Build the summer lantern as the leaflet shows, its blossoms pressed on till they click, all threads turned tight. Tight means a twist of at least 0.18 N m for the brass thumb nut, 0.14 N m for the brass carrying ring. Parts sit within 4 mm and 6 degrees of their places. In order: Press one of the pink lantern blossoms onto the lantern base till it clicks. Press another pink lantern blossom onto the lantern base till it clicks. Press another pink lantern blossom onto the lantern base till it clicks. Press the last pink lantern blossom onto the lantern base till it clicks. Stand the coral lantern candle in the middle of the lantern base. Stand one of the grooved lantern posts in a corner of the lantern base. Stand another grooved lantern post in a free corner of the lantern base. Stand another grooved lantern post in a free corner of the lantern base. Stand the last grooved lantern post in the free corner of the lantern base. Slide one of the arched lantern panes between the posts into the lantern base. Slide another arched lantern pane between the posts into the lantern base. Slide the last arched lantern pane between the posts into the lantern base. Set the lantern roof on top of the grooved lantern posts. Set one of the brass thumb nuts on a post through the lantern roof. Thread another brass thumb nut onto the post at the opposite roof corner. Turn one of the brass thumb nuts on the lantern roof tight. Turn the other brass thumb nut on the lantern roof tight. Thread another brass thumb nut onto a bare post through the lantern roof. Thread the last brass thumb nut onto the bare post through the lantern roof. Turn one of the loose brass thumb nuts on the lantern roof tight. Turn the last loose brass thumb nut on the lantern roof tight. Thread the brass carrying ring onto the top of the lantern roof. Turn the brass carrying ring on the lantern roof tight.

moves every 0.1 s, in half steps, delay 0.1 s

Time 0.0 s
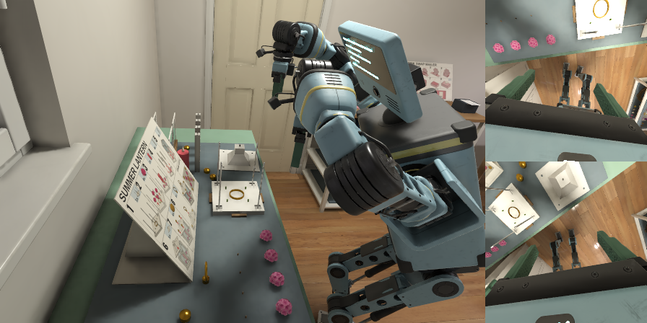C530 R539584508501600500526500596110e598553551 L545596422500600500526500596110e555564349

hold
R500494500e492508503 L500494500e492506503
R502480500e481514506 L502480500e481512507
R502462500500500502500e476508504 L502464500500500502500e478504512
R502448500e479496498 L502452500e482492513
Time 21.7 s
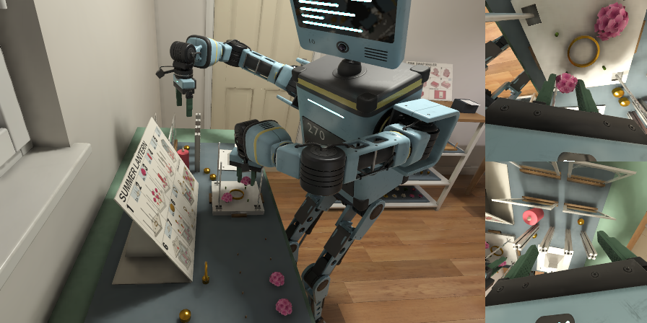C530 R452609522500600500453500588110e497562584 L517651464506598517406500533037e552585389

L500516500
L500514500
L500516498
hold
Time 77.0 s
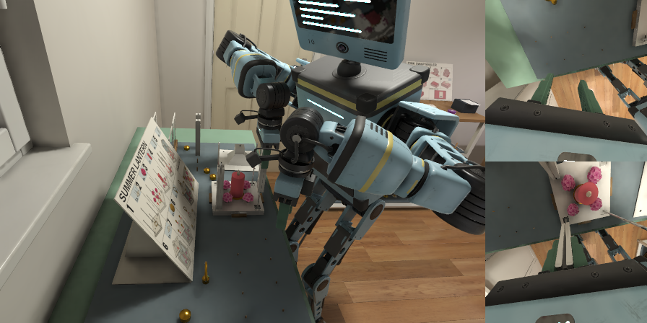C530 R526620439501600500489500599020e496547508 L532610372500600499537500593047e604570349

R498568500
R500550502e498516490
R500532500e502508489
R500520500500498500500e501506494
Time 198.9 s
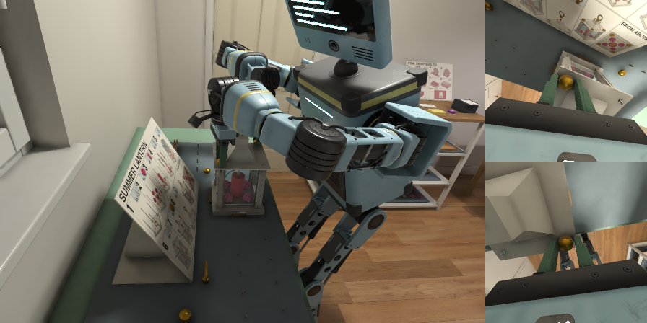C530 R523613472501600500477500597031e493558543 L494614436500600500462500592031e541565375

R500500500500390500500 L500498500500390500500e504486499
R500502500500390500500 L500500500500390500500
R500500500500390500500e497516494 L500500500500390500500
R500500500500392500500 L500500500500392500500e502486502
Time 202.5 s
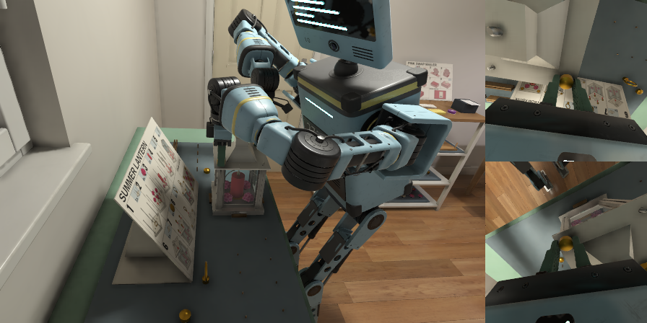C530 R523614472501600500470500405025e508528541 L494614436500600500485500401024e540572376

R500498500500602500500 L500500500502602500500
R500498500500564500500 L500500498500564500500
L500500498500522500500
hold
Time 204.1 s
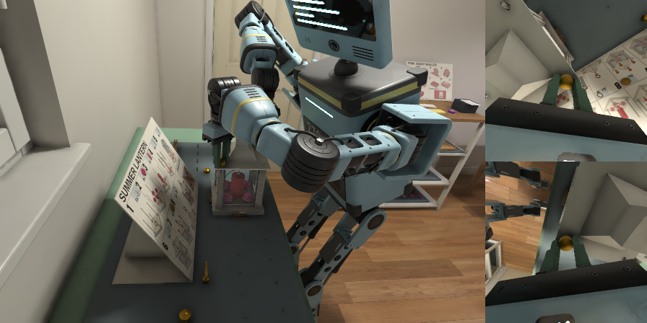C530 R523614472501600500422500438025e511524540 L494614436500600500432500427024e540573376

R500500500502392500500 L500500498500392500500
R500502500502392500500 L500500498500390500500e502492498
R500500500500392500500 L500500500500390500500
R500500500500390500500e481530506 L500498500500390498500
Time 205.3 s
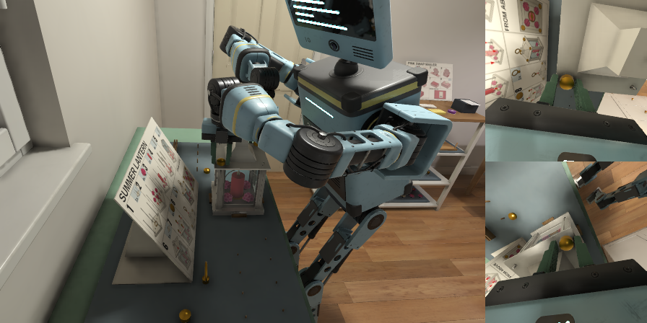C530 R523613472501600501600499505031e497548543 L494614436500600500598500520030e541570375

R500500500500392500500 L500500500500392500500e502490500
R500500500500390500500 L500500500500392500500
R502500500500390500500 L500498500500390500500
R500502500500392500500 L500502500500390498500e502488500
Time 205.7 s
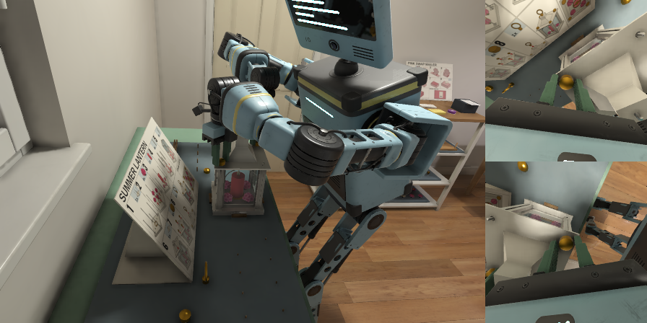C530 R523613472500600500572499570031e496551543 L494614436500600500560500580030e541568375

R500500500500392500500 L500500500500392500500
R500500500500390500500e494520499 L500498500500390500500
R500500500500390500500 L500500500500390500500
R500500500500392500500 L500500500500392500500
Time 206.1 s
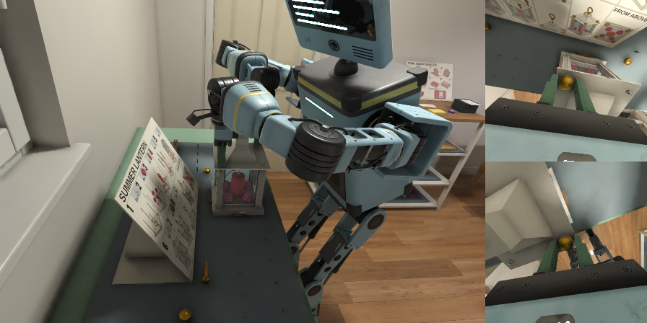C530 R523613472500600500497500600031e494557543 L494614436500600500481500598030e541566375

R500500500500392500500 L500500500500392500500
R500500500500390500500e495518497 L500500500500390498500e502486502
R502500500500390500500 L500500500500390498500
R500500500500390500500 L500500500500390500500
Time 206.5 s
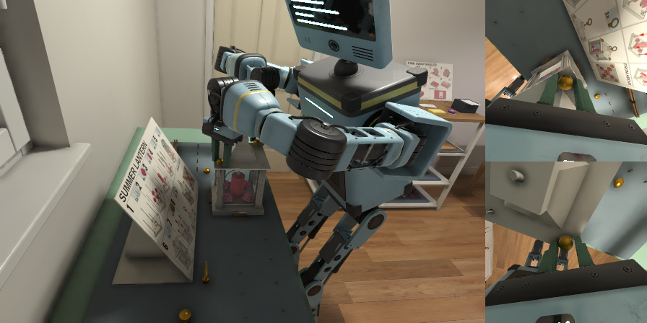C530 R523613472501600500424500565031e492562543 L494614436500600500415500553030e542564375

R500500500500392500500e497518496 L500500500500392500500
R500500500500398500500 L500500500500398500500
R500500500500436500500 L500500500500436500500
L500500500500478500500
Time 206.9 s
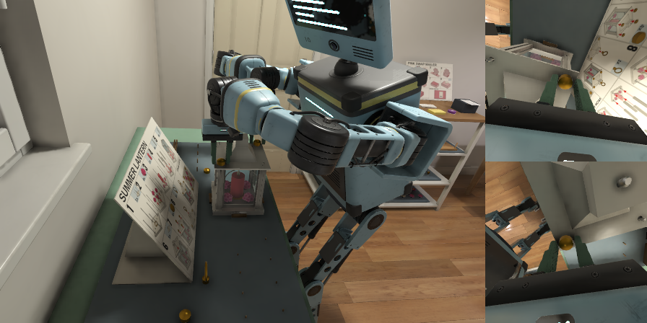C530 R523613472501600500401501484031e492567542 L494614436500600500405500469030e542562376

hold
R500500500500500500500 L500500500
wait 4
R500502500
hold
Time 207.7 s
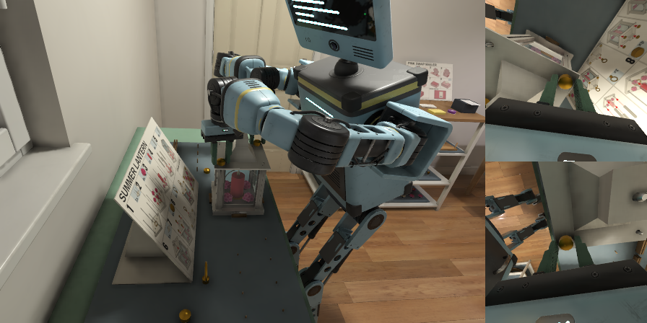C530 R523613472501600500402501480031e492567542 L494614436500600500406500465030e542562375

hold
hold
R500500500500544500484 L500500500500544500484e500498500
R500500500500588500500e503480504 L500500500500588500500
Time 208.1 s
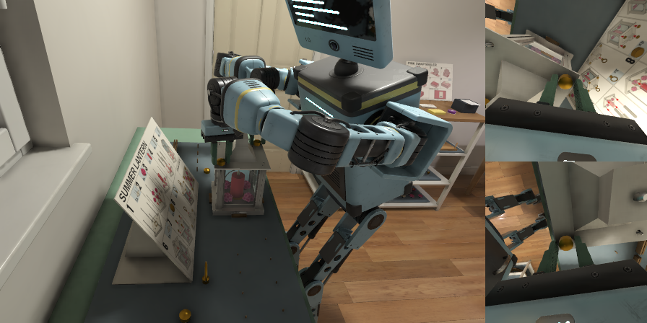C530 R523613472501600500401501485031e492567542 L494614436500600500405500470030e542562375

R500500500500604500500 L500500500500604500500
R500500500500606500500 L498500500500606502500
R500500500502606500500e505478503 L498498500500606502500e500508498
R500500500502604500500 L498500500500604500500
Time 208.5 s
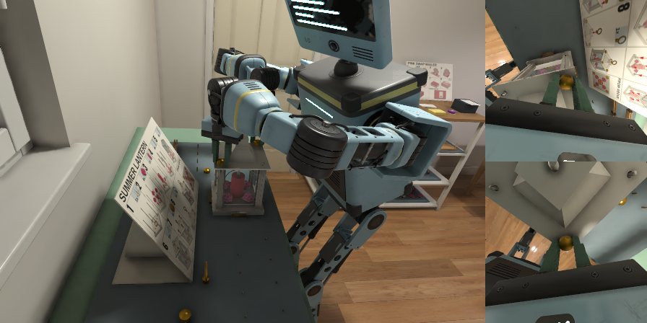C530 R523614472501600500419500559025e492564542 L494614436500600500411500546025e542564375

R500500500500604500500 L498498498500604500500
R500500500500606500500e505476503 L498498498500606502500e502504498
R500500500500606500500 L498498500500606502500
R500500500500604500500 L498498500500604500500
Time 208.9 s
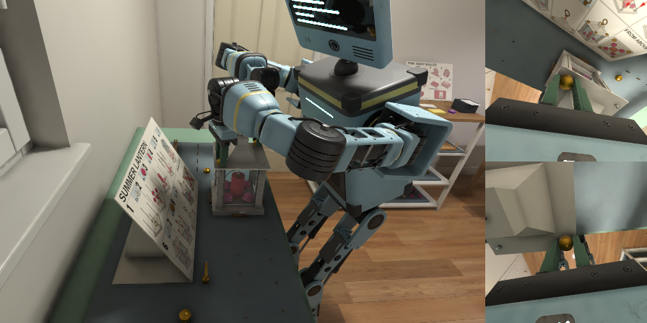C530 R523614472501600500486500599025e493559543 L494614436500600500471500596025e541566375

R500500500500604500500e507476503 L498498500500604500500
R500500500500606500500 L498498500500606500500
R500498500502606500500 L498498500502606502500e500506498
R500498500502606500500 L498498500502606502500
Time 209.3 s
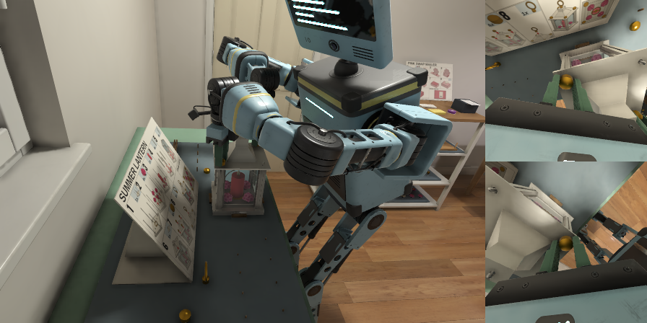C530 R523614472501600500561500579025e495554543 L494614436500600500548500588025e541568376

R500498500500604500500e511470502 L498498500500606500500
R500498500500604500500 L498498500500604500500e498504502
R500498500500606500500 L498498500500604502500
R500498500500606500500 L498498500502606502500e500502500
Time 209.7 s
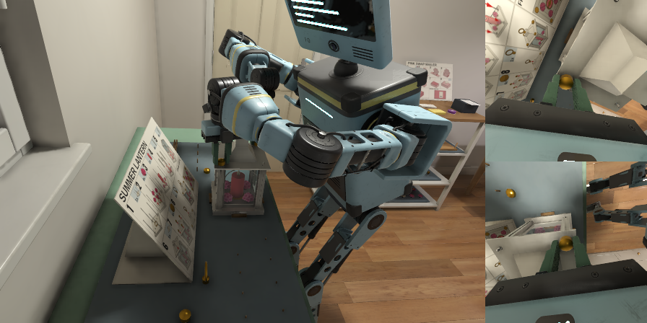C530 R523614472501600500599499511025e497548543 L494614436500600500596500527025e541569376

R500498500500604500500 L498498500500606500500
R500498500500604500500 L498498500500604500500
R500498500500606500500e516468497 L498498500500604500500e500504500
R500498500500606500500 L498498500500606502500
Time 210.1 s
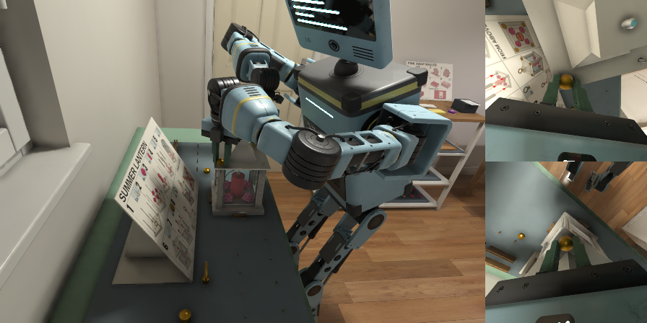C530 R523614472501600500578500437025e499543543 L494614436500600500587500450025e540571376

R500498500500606500500 L498498500500606502500
R500498500500606500500e520468496 L498498500502606500500e500502500
R500498500500606500500 L500498500502606500500
R500498500500598500500 L500498500500600502500
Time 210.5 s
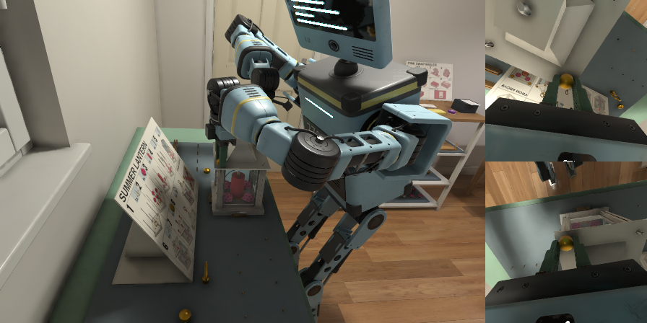C530 R523614472500600500509500400025e503536543 L494614436501600500525500403024e540572376

R500498500500562500500 L500498500500564502500
L502500500500524500500
hold
R500498500500502500500
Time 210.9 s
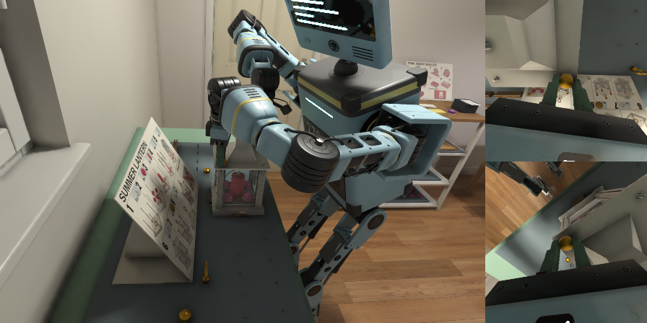C530 R523614472500600500473500404024e505532542 L493614436500600500488500401025e540573376

hold
L502500500500494498510
L502500500500462498506e502492500
L500500500500426500500
L500500500500410500500
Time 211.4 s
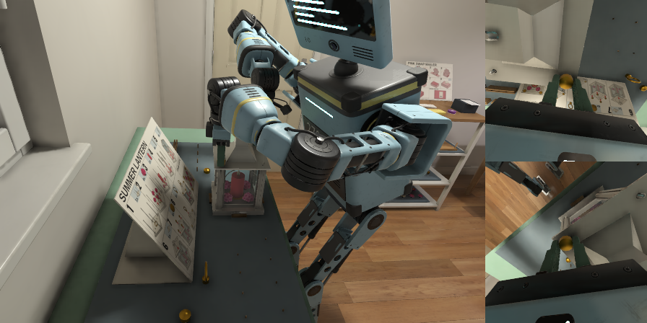C530 R523614472500600500472500404024e505531542 L494614436500600500516500401025e540572376

L500500500500404500500
L500500500500404500500e500492500
L500500500500412500500
L500500500500446500500
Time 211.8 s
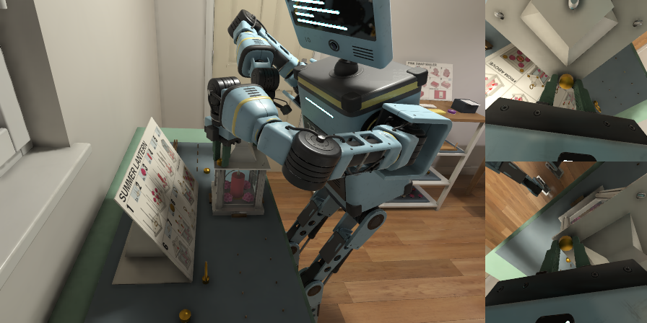C530 R523614472500600500472500404024e505532542 L494614436500600500571500429031e541571375

hold
hold
hold
L500500500500536500484
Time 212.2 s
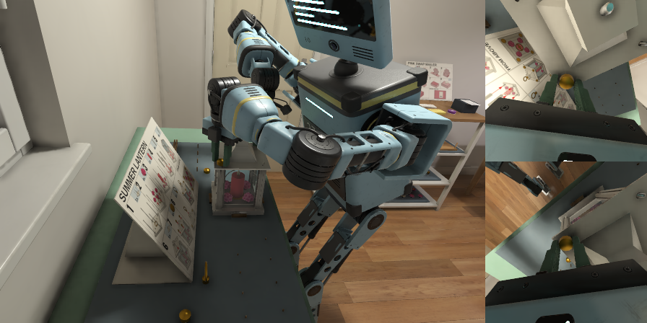C530 R523614472500600500472500404024e505532542 L494614436500600500581500441031e541571375

L500500500500572500500
L500500500500584500500e500500500
L500500500500586500500
L500500500500586500500
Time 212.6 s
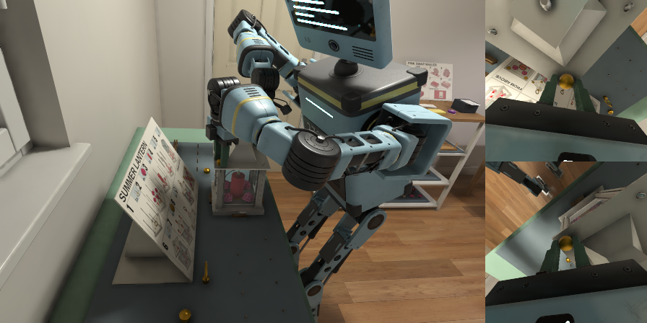C530 R523614472500600500472500404024e505532542 L494614436500600500542500409026e540571376

L502500500500580500500
L502500500500550500500
L500500500500518500500
L500500500500504500500
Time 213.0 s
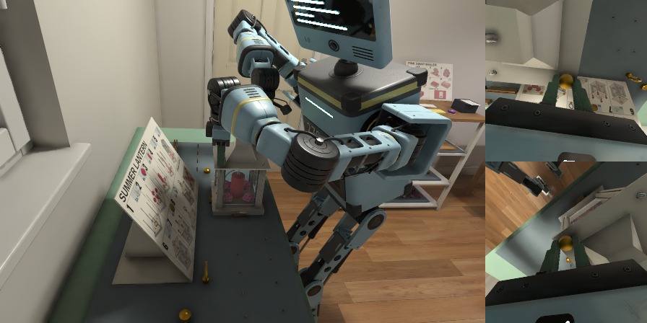C530 R523614472500600500472500404024e505532542 L494614436500600500497500400025e540573376

hold
R500498500500500500510 L500500500500502500510
R500498500500500500509 L500500500500502500508
hold
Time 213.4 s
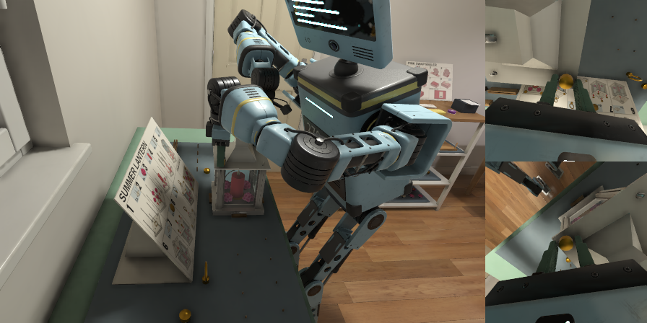C530 R523613472500600500472500404034e505532542 L494614436500600500497500400035e540573376

hold
R500498500 L500496500
R500482500 L500478500
R498464502500498500500 L499460496500498500500e502470502
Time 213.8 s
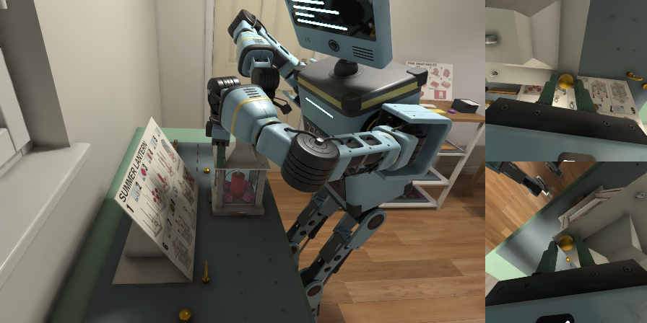C530 R523613472500600500472500404033e505531542 L494614436500600500496500400033e540573376

R487458508500488500500 L499448482500490500500e513448492
R476464512500476500500 L495450462500480500500e521450482
R466482516502468500500 L492480447500470500500e523480471
R462500517502466500500 L490516435500464500500e526504463
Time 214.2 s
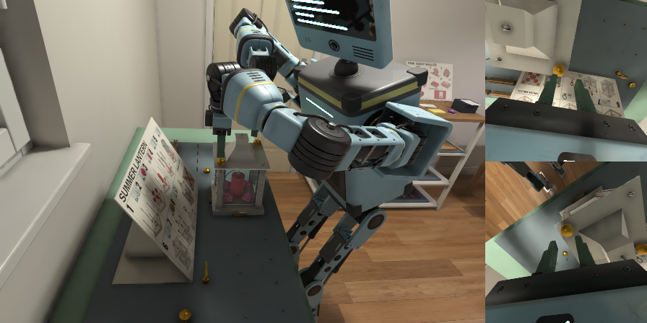C530 R519604474500600500484500401033e506531547 L493603430500600500507500400033e542564374

R460510517500464500500 L490536431500464500500e525520461
R460506517500464500500 L490534433500464500500
R461508521500464500500 L492538432500462500500
R461510519500464502500 L490538431500462500500
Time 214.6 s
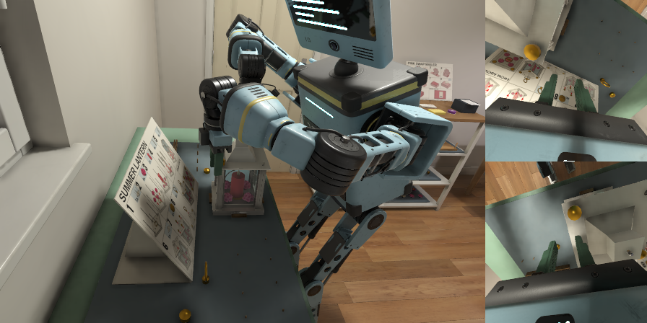C530 R511606478501600501512501401033e504536552 L491611415500600500534500406033e548567366

R462510517500464502500 L490538433500464500500
R462508517500466500500e495518517 L490538433498464500500
R461510519500464500500e496518521 L490538433500464500500
R461512519500464500500e495520517 L490536433500464500500
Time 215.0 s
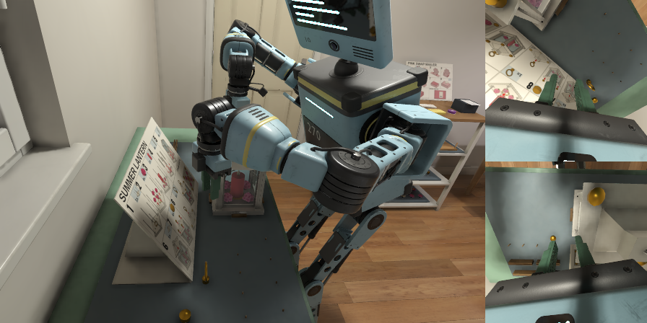C530 R502608482500600500538500407033e502541557 L489619400500600500559500419033e553572360

R463516519500464500500 L490538433500462500500
R463518519500464502500 L490538433500462500500
R460522517500464502500 L490536433498464500500e516510487
R460526517500464500500 L490536433498464500500
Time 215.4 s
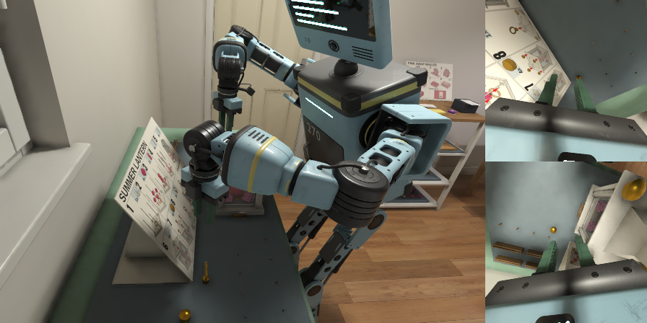C530 R494612486500600500562500422033e500546562 L486627385500600500580500439033e557576356

R463532519500464500500 L490536433500464500500
R463540519500464500500 L490538433500464500500
R463552519500466500500 L490538433500462500500
R462562517500468500500 L490536433500462500500
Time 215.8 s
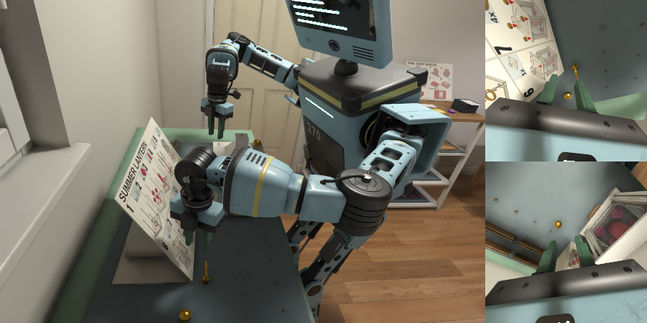C530 R485620490500600500581500441033e499553565 L484636370500600500593500464033e559579354

R470572514500472502500 L490536433500464500500
R477576510500478502500e492532501 L490536433500464500500
R487576506500488500500 L491538437500464500500
R492572501500494500500 L491534441498468500500
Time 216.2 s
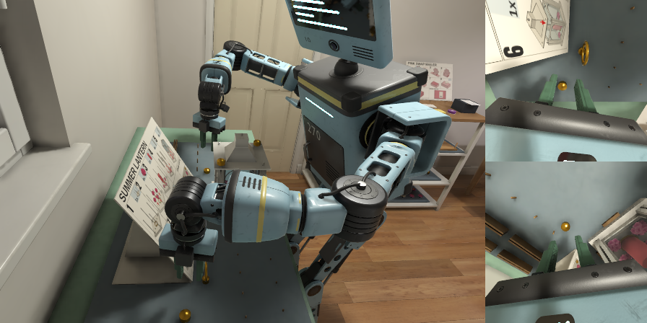C530 R479636493500600501591500458033e497561566 L482644355501600501600499492033e559583354

R496562501 L493526452498474500500
R498544500 L494516469500482502500
R502524500 L497508484
L501504496498498500500
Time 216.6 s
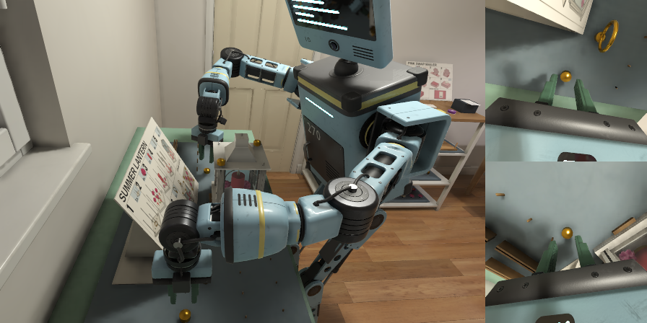C530 R479648493500600501591500459033e495568564 L481649346500600501600500509033e557586356

R500500500 L500500500
hold
R500502500498500500504 L500502500500500500505
R502512500 L503510493
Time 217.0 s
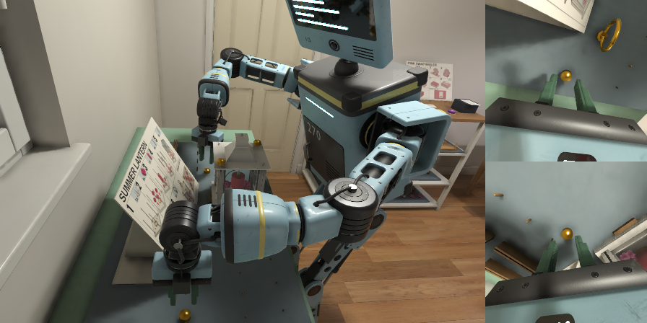C530 R479648493500600500591500459033e495568564 L481649346500600500600500509033e557586357

R502524500 L504520487
R502536498 L502534489
R500542498 L501544496
R500538500e496512491 L502540498
